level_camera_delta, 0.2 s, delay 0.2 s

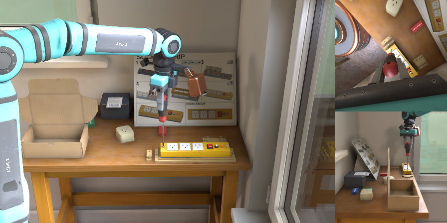R -15 703 1378, -3 100 2, 42 0 91, 31. Base. Camera 918, 0 47 88, 100 0 0

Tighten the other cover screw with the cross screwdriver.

R500493500501499500491 B500500500
